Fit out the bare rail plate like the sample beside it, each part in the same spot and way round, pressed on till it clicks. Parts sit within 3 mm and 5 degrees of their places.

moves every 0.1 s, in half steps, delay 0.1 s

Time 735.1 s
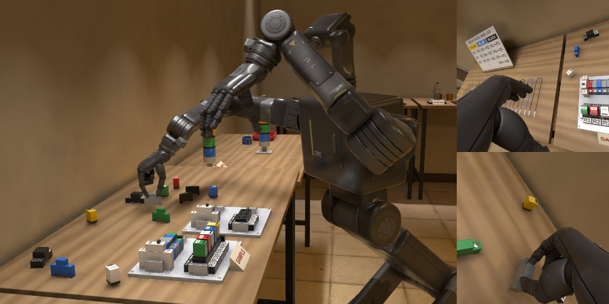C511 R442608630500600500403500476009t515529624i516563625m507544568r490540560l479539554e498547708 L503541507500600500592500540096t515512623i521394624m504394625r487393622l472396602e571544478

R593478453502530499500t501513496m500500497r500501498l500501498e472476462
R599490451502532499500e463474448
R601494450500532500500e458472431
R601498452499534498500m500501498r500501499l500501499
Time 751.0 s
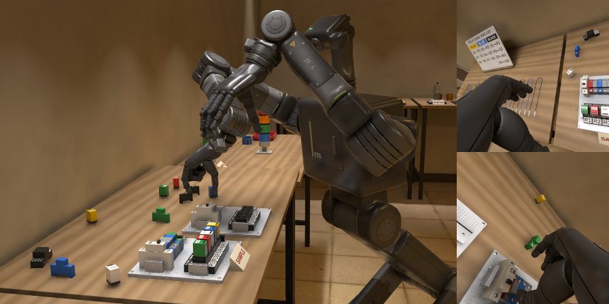C511 R480596586503598520402499522037t515511624i515582625m506543574r490540566l479540559e489517642 L503542506500600500592500540096t515512623i521394624m504394625r487393622l472396602e571545478

hold
B502502501
B507509503
B514518507
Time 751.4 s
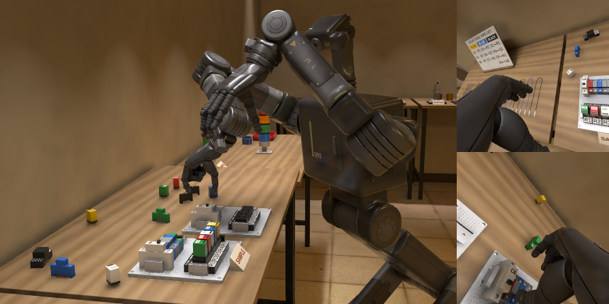C511 R480596585503598519402499521037t515511624i515582625m506543574r490540566l479540559e488517640 L503541506500600500592500540096t515512623i521394624m504394625r487393622l472396602e571545477

B521527511
B528536515
B533544517
B537549519
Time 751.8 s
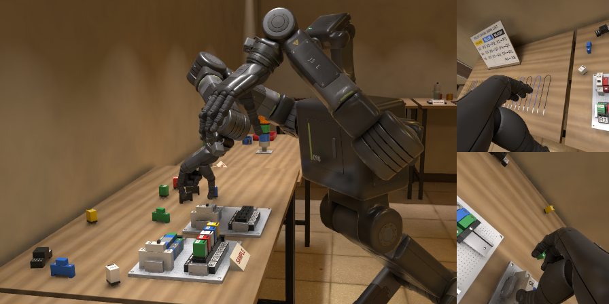C511 R477596566502598519402499518037t515511624i515582625m506543574r490540566l479540559e483517618 L503541488500600500590500543096t515512623i521394624m504394625r487393622l472396602e572545458

B538551520
B540553521
B539552520
B538550520
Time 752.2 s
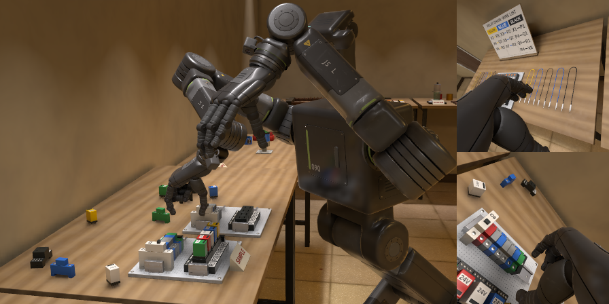C511 R474596532501598519401499512037t515511624i515582625m506543574r490540566l479540559e476517584 L504542455500600500587500549096t515512623i521394624m504394625r487393622l472396602e575545430

B534545518
B530540516
B525532513
R501496508 B519524510
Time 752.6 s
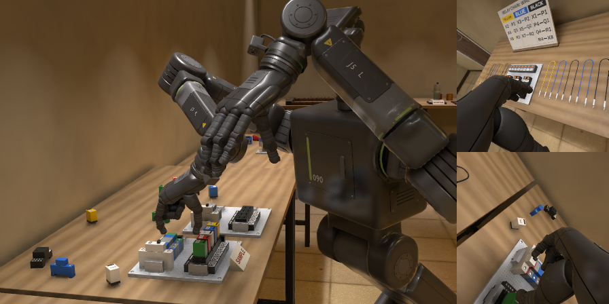C511 R473596502500598520400499507037t515511624i515582625m506543574r490540566l479540559e472517558 L507542427500600501585500553096t515512623i521394624m504394625r487393622l472396602e578544408

B512515506
hold
hold
hold
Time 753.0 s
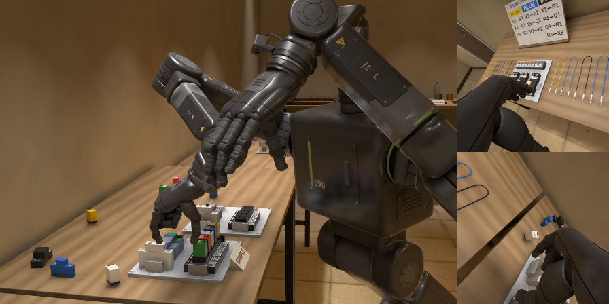C511 R472596494500598520400499505037t515511624i515582625m506543574r490540566l479540559e472517552 L508542419500600501584500554096t515512623i521394624m504394625r487393622l472396602e579544404

hold
hold
hold
hold
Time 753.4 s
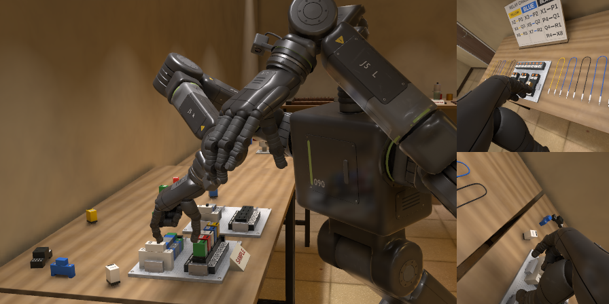C511 R472596495500598519400499505037t515511624i515582625m506543574r490540566l479540559e472517552 L508542420500600500584500554096t515512623i521394624m504394625r487393622l472396602e579545404

hold
R498498505
R483498511
R463498521500498500500 L501498502
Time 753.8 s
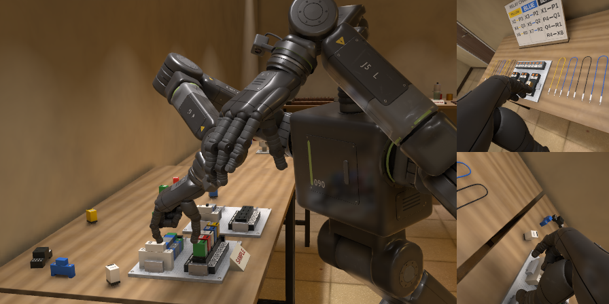C511 R472596495500598519400499505037t515511624i515582625m506543574r490540566l479540559e471517553 L508541420500600500584500554096t515512623i521394624m504394625r487393622l472396602e579545404

R440498532500490500500
R420498542500480500500
R408498549500460500500e478512603
R399498555500444500500e482518625
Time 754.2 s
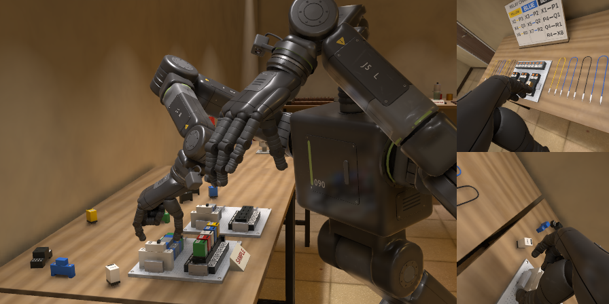C511 R458596501498598520400499495037t515511624i515582625m506543574r490540566l479540559e467519568 L508542420500600500584500554096t515512623i521394624m504394625r487393622l472396602e579545404

R397498555498436501500e489528637
R397498555498432501500e493550642
R397498555500432500500e500564631
R399500555500434500500
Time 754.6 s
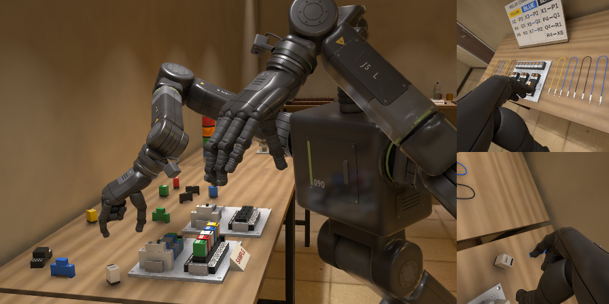C511 R436596512490598517413500451037t515511624i515582625m506543574r490540566l479540559e465528596 L508541420500600500584500554096t515512623i521394624m504394625r487393622l472396602e580545404

R404500551500438500500
R409500546498442501500
R414502544498446501500
R418504543501448502500
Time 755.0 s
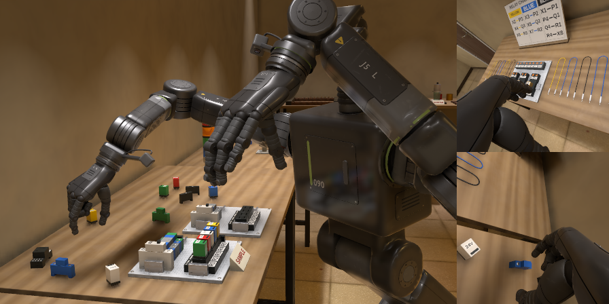C511 R416596522485598511442500419037t515511624i515582625m506543574r490540566l479540559e467537609 L507541420500600500584500554096t515512623i521394624m504394625r487393622l472396602e579545404

R419506540501448502500e489546500 Le498500501
R421512540501448502500e481562484
R420518542501446502500e477568468
R424528541499450503500e474558450
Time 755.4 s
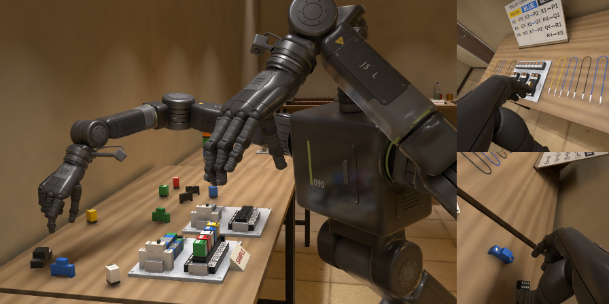C511 R398599530482598505475500403037t515511624i515582625m506543574r490540566l479540559e463549606 L507542420500600500584500554096t515512623i521394624m504394625r487393622l472396602e579545404

R430540536498460501500
R446546527501474502500
R470544516501488502500
R488530509501496502500
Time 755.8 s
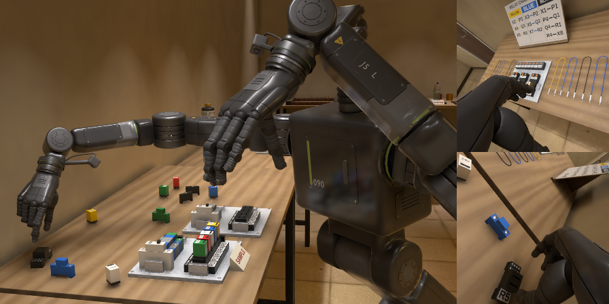C511 R385608536481598500500499400037t515511624i515582625m506543574r490540566l479540559e459557595 L507542420500600500584500554096t515512623i521394624m504394625r487393622l472396602e579545404

R498514505
hold
R502496499
hold
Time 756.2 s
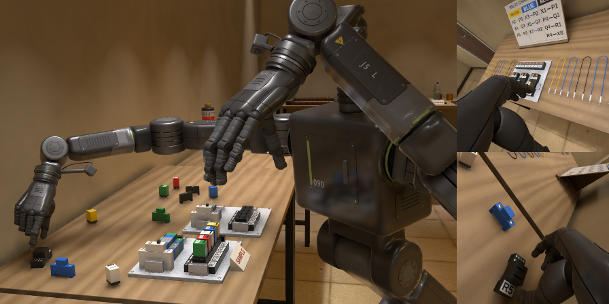C511 R384611537481598500500500400037t515511624i515582625m506543574r490540566l479540559e459558594 L507541420500600500584500554096t515512623i521394624m504394625r487393622l472396602e579545404

hold
hold
R504494499
hold
R504496499
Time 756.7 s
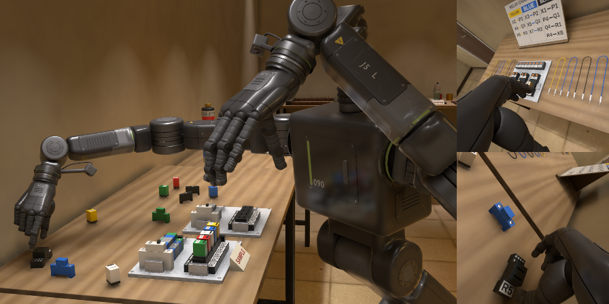C511 R384611537481598500500500400037t515511624i515582625m506543574r490540566l479540559e459558594 L507542420500600500584500554096t515512623i521394624m504394625r487393622l472396602e579545404

hold
hold
R504512505500498500500t500503500i500497500
R507526508500496500500t500505500i500495500
R506532509i500495500
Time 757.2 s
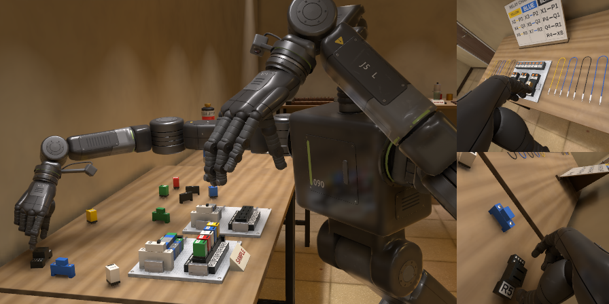C511 R384613537481598500501500400034t515512624i515580626m506543574r490540566l479540559e459559594 L507542420500600500584500554096t515512623i521394624m504394625r487393622l472396602e579545404

R503528503500498500500t500504500i500495500
R503516501t500504500i500495500
R504504499t500504500i500494500
Rt500504500i500494500
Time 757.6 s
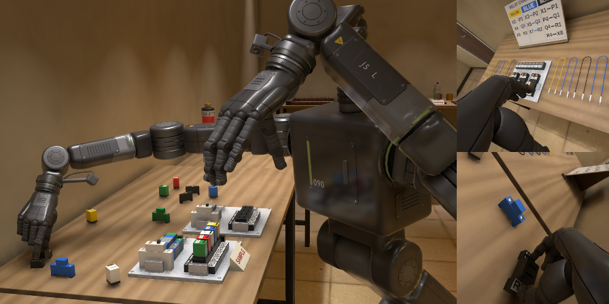C511 R384618538481598499503500400026t515517624i515574626m506543574r490540566l479540559e459562594 L507542420500600500584500554096t515512623i521394624m504394625r487393622l472396602e579545404

Rt500504500i500494500
Rt500504500i500494500
Rt500504500i500494500
Rt500505500i500494500
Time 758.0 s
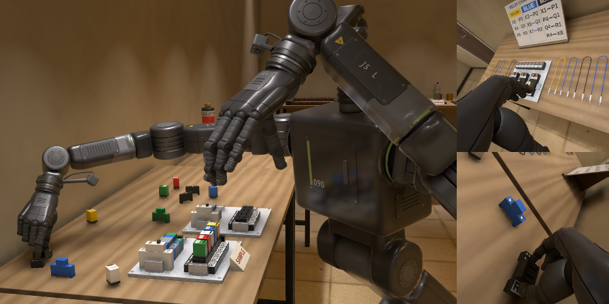C511 R384618538481598499503500400018t515522624i515567626m506543574r490540566l479540559e459561594 L507541420500600500584500554096t515512623i521394624m504394625r487393622l472396602e579545404

Rt500503500i500495499
R503494501t501509498i502491497m500500498r500500498l500500499
R503478501t501515496i502486495m500500497r500500497l500500497
R504456500m500500497
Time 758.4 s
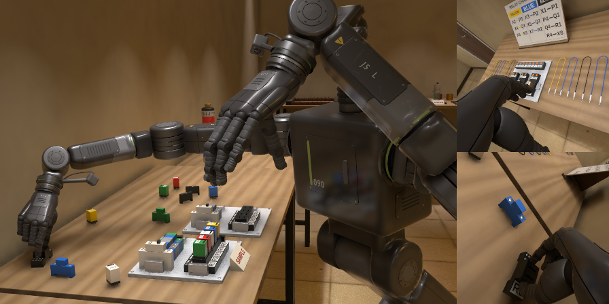C511 R384617538481598499503500400017t515523625i515565625m506543573r490540565l479540558e459561594 L507542420500600500584500554096t515512623i521394624m504394625r487393622l472396602e579545404

R510430503t501516496i502485496m500500497r500500497l501500498
R516412509m500500497r500500497l501501498e504456522
R533404517m500500497l500500498
R551412525m500500497r500500497l500500498
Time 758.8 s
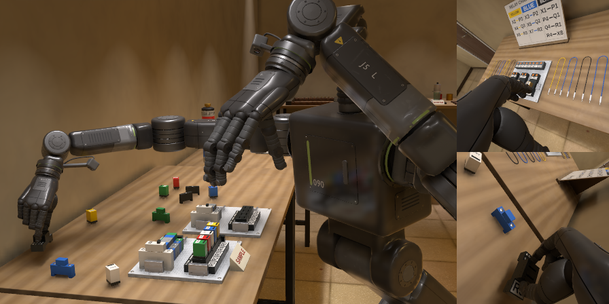C511 R386603539481598499503500400016t515523624i515565626m506544569r491540561l479540555e461553600 L507541420500600500584500554096t515512623i521394624m504394625r487393622l472396602e579545404

R571434539
R585458546m500500497r500501497l500501498
R593480552
R594492549m500500497r499501498l500501498
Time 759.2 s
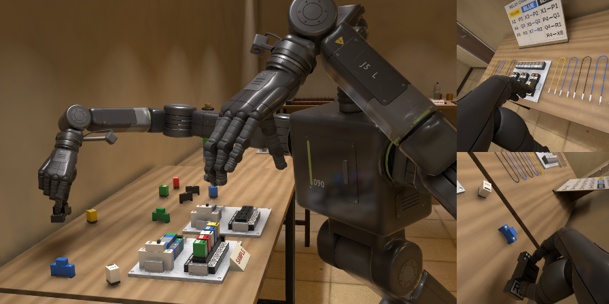C511 R401591547481598499503500400016t515523624i515565626m507544566r491541558l479541553e470551620 L507541420500600500584500554096t515512623i521394624m504394625r487393622l472396602e579545404

R583498543
R564498533
R537500518m500501499r500502499l500501499
hold
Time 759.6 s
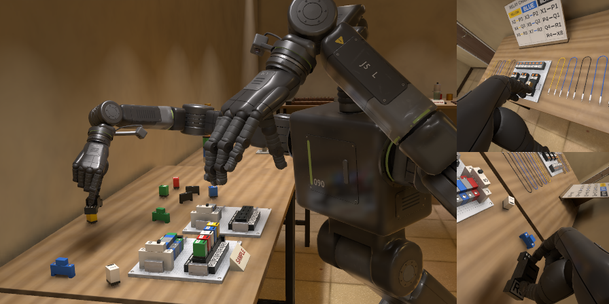C511 R416591556480598499502500400016t515523624i515565626m507544563r490541556l478541551e479553631 L507541420500600500584500554096t515512623i521394624m504394625r487393622l472396602e579545404

hold
R502496499
hold
B495497497
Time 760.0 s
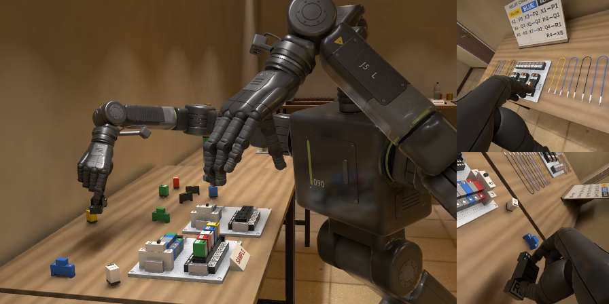C511 R417591556481598499503500400016t515523624i515565626m507545563r490543556l478542551e479553631 L507542420500600500584500554096t515512623i521394624m504394625r487393622l472396602e579545404

B486492490
B475486483
B466480477
B458475472
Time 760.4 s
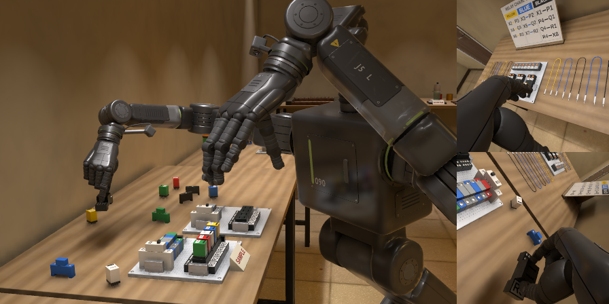C511 R422591568481598501499500400016t515524624i515565626m507545563r490543556l478542551e489553646 L507542429500600501586500551096t515512623i521394624m504394625r487393622l472396602e579545413

B451472466
B446470463
B443468461
B442467461
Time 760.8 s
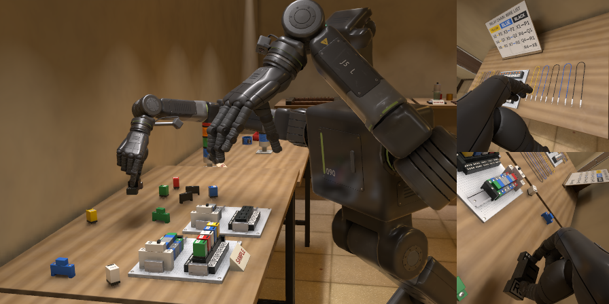C511 R438591606481598502489500401016t515524624i515565626m507545563r490543556l478542551e513553677 L509541460500600500591500542096t515512623i521394624m504394625r487393622l472396602e578545436

B442468460
R501498497 L501500497 B444469462
B449472465
B455475469
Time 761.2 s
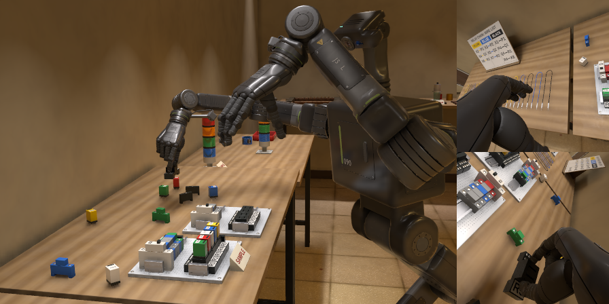C511 R461591647481598504478500403016t515524624i515565626m507545563r490543556l478542550e542553707 L514541493500600500595500532096t515512623i521394624m504394625r487393622l472396602e580545461

B463479474
B471483480
B482489487
B491494494
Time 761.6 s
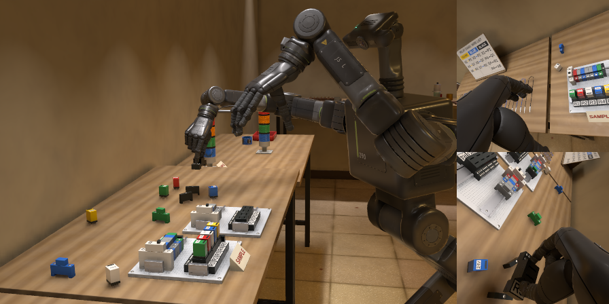C511 R477591670482598505471499404016t515524624i515565626m507545563r490543556l478542550e560553722 L520541512500600500597500525096t515512623i521394624m504394625r487393622l472396602e583545474

hold
hold
hold
hold
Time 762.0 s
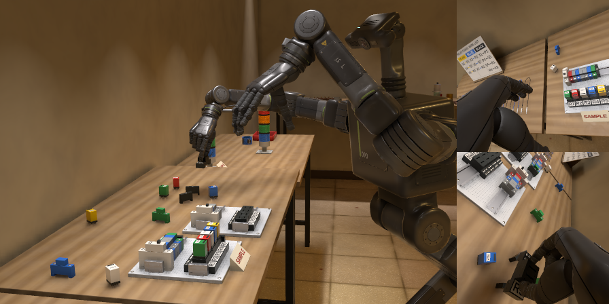C511 R478591671482598506470500404016t515524624i515565626m507545563r490543556l478542550e561553723 L519542513500600500597500524096t515512623i521394624m504394625r487393622l472396602e583545474

hold
hold
hold
hold
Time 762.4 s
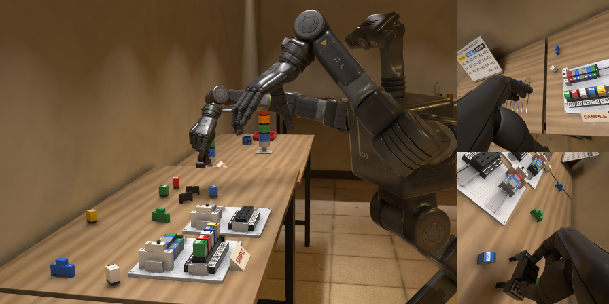C511 R478591672482598505470500405016t515524624i515565626m507545563r490543556l478542550e561553723 L520541514500600500597500524096t515512623i521394624m504394625r487393622l472396602e583545475

hold
hold
R513496484
R526496466500502500500
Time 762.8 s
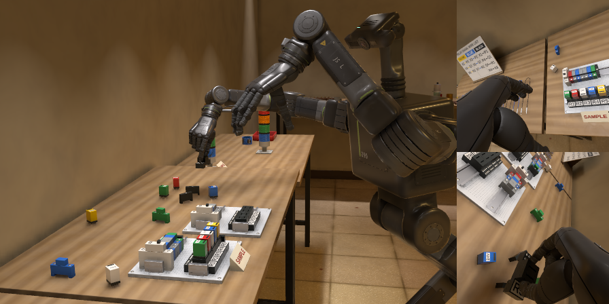C511 R478591671482598505470500405016t515524624i515565626m507545563r490543556l478542550e561553723 L520542514500600500597500524096t515512623i521394624m504394625r487393622l472396602e583545475

R538496444500512500500
R548498430500526500500
R553498421500544500500
R553496421500558500500
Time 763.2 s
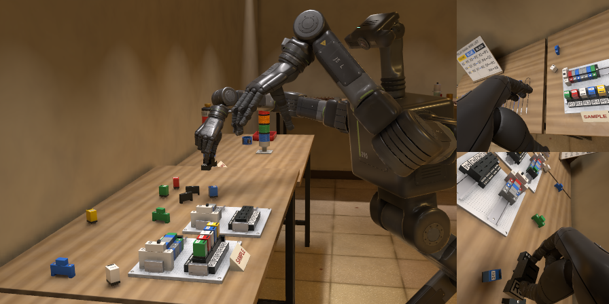C511 R486591659483598508458500409016t515524624i515565626m507545563r490543556l478542550e564553724 L520542514500600500597500524096t515512623i521394624m504394625r487393622l472396602e583545475

R552496419500562500500
R552496419500564500500
R552498419500566500500e439476464
R552500418498568501500e417470440
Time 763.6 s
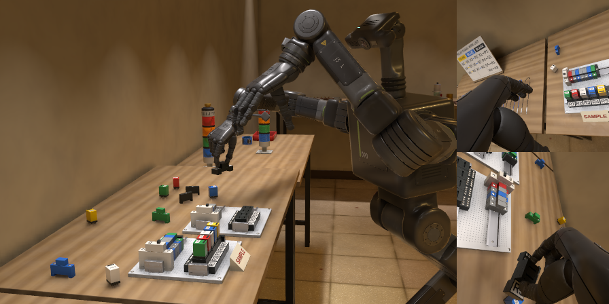C511 R497591643488598515423501436016t515524624i515565626m507545563r490543556l478542550e556551720 L520542514500600500597500524096t515512623i521394624m504394625r487393622l472396602e583545475

R552504418498568501500e403466422
R552510419498568501500e395464397
R551520422500568500500
R549534427500568500500e403478362
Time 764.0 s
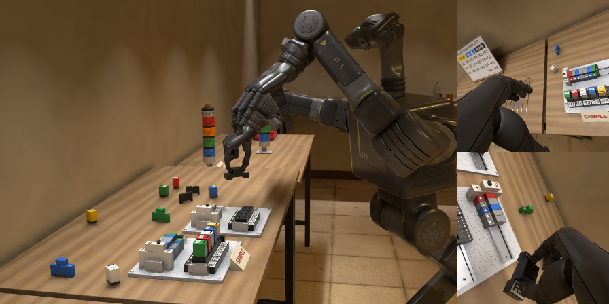C511 R508593627495598518402500478016t515524624i515565626m507545563r490543556l478542550e535544699 L520541513500600500597500524096t515512623i521394624m504394625r487393622l472396602e583544475

R541550439500560500500e426480370
R531560453500550500500e449480387
R520558473498532501500e473484425
R512550491e488490459
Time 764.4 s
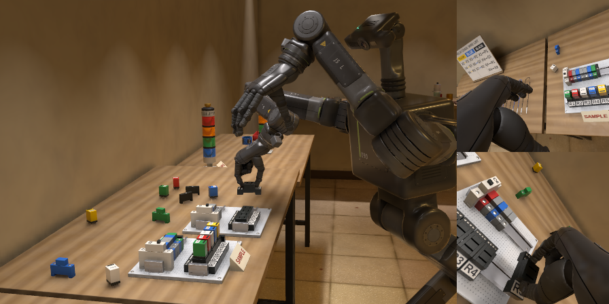C511 R516604615503598519402500517016t515524624i515565626m507545563r490543556l478542550e524540676 L520542513500600500597500524096t515512623i521394624m504394625r487393622l472396602e583545475

R504530500e497494486
R501510502499500498500e500498494
Re501496502
hold
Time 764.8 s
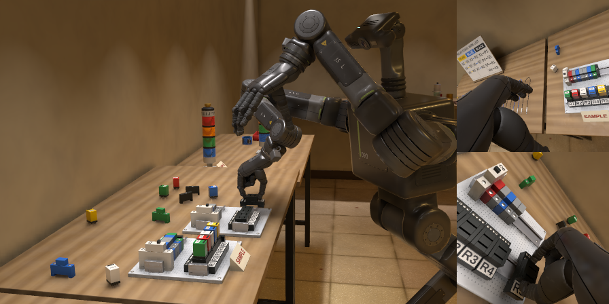C511 R517610614504598518402500521016t515524624i515565626m507545563r490543556l478542550e523539674 L520542513500600500597500524096t515512623i521394624m504394625r487393622l472396602e583545475

hold
hold
hold
R501498502
R501500504
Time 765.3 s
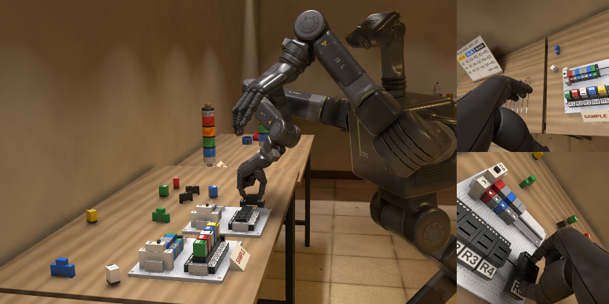C511 R516610614504598518402500520016t515524624i515565626m507545563r490543556l478542550e524539675 L520542513500600500597500524096t515512623i521394624m504394625r487393622l472396602e583545475

hold
hold
hold
R495496493501500504500
R491496488500500506500
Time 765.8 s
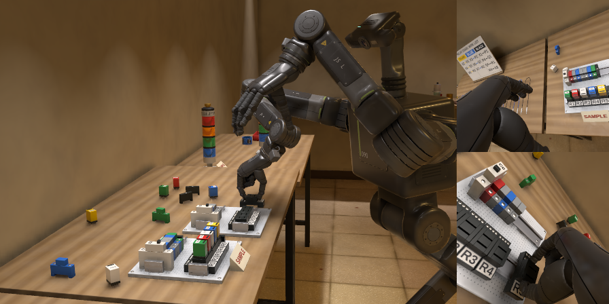C511 R516610614503598518402499520016t515524624i515565626m507545563r490543556l478542550e523539674 L520542513500600500597500524096t515512623i521394624m504394625r487393622l472396602e583545475

R494496490
R499498496
hold
hold
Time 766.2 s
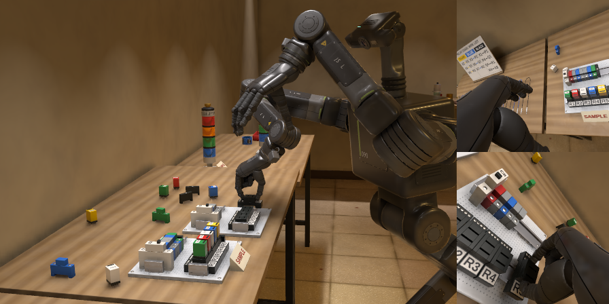C511 R515610613501598518402497521016t515524624i515565626m507545563r490543556l478542550e523539673 L520542513500600500597500524096t515512623i521394624m504394625r487393622l472396602e583545475

R499508492499500503500
R497516482
R498520484
R499518492
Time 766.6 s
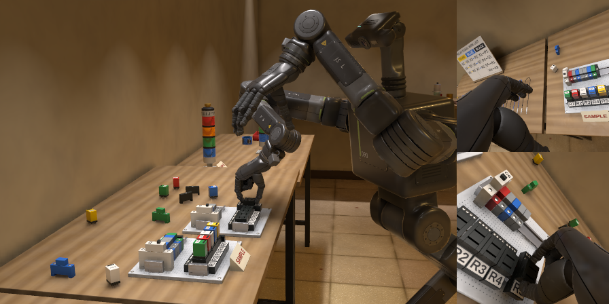C511 R514613610500598518402497521016t515524624i515565626m507545563r490543556l478542550e522541669 L520542513500600500597500524096t515512623i521394624m504394625r487393622l472396602e583545475

R501520497
R500524500
R500524500
R501530502
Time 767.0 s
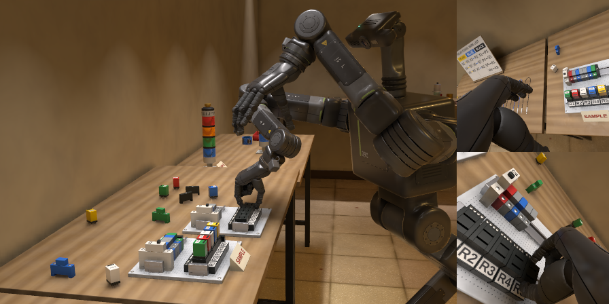C511 R514615609500598518402496521016t513523624i515565626m507545563r490543556l478542550e521543668 L520541513500600500597500524096t515512623i521394624m504394625r487393622l472396602e583545475

R501530504
R501526504
R502512506
R500496506
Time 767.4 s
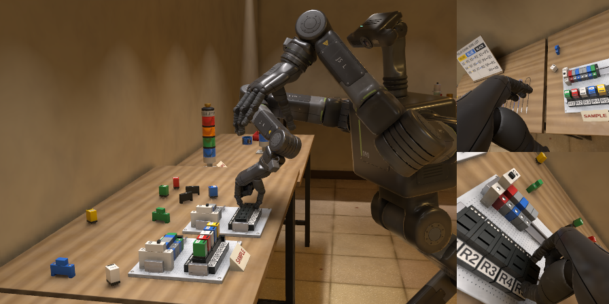C511 R514615609500598517402497521016t513524623i515565626m507545563r490543556l478542550e521544668 L520542513500600500597500524096t515512623i521394624m504394625r487393622l472396602e583545475

R502492506e502490499
R501492504501500502500
hold
hold
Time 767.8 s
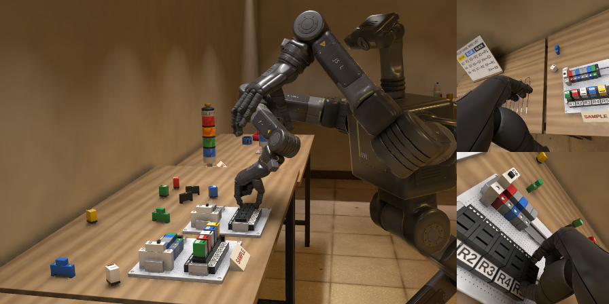C511 R514615609501598518402497521016t515523624i515565626m507545563r490543556l478542550e521543668 L520542513500600500597500524096t515512623i521394624m504394625r487393622l472396602e582545475

R503496501t500512498i501489497
R501498502t500504499i501496499
Rt500499500i500501500
Rt500499500i500501500
R503496501t500498500i500502500
R501490502t500498500i500502500
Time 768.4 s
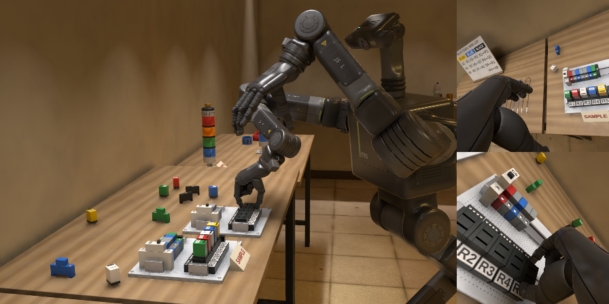C511 R514615609500598518402496521019t515521624i515567626m507545563r490543556l478542550e521543668 L520542513500600500597500524096t515512623i521394624m504394625r487393622l472396602e583545475

R500474504t500495500i500506500m500500502r500499501l500499501
R496458512t500490500i500513499m500499506r500499502l501497503
R479456538498498501500t500486500i500516499r500498506l500499504
R457466571496494500500t500484500i500517500m500500506r500499504l501498504e539482599
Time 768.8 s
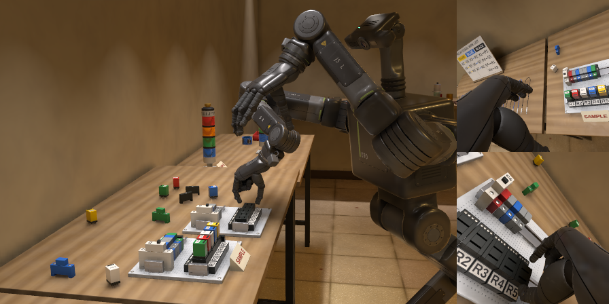C511 R513609611500598518402496521032t515513624i515577625m507544567r490542557l478540553e523539674 L520542513500600500597500524096t515512623i521394624m504394625r487393622l472396602e583545475

R439480597491492499500t500491500m500500506l501499505
R432492611491490499500t500497500i500505500r500500502
R430498613491488499500t501501500l500500503
R429498614490486502500r500500502e586530615
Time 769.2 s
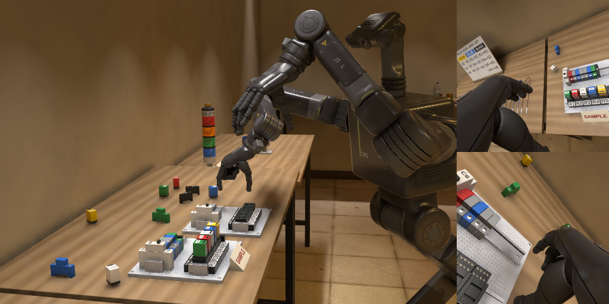C511 R500606630500599513401498515050t515502624i515590626m507543573r490541562l479539558e537542701 L520542513500600500597500524096t515512623i521394624m504394625r487393622l472396602e583545475

R428498612490486502500t500501500r500500502e587528595
R430500611491488499500r500500502l500500501e579530575
R430500611491488499500r500500502e567528555
R432504611491488499500e555524541
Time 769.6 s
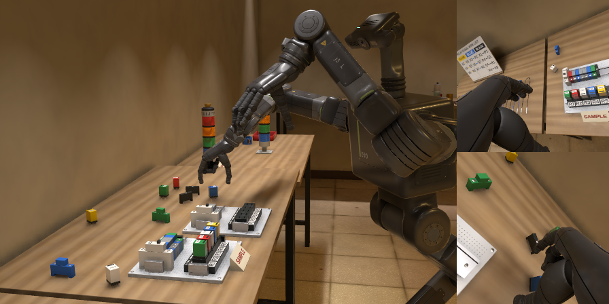C511 R484606653500600506400500506049t515503624i515590625m507544574r490541564l478539559e553548717 L520541514500600500597500524096t515512623i521394624m504394625r487393622l472396602e583545475

R437508602492490501500e539518528
R442514589494492500500
R458518564
R475520540
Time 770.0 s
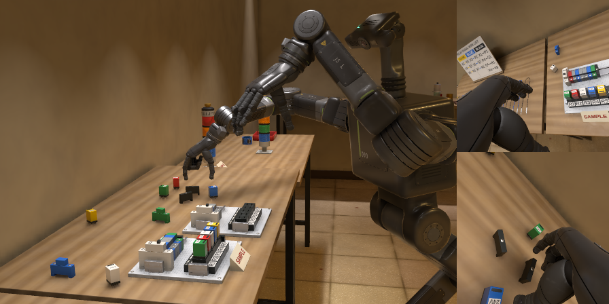C511 R471608674500600500400500499049t515503624i515590625m507544574r490541565l478539560e558551721 L520542514500600500597500524096t515512623i521394624m504394625r487393622l472396602e583545475

R490512519
hold
hold
hold
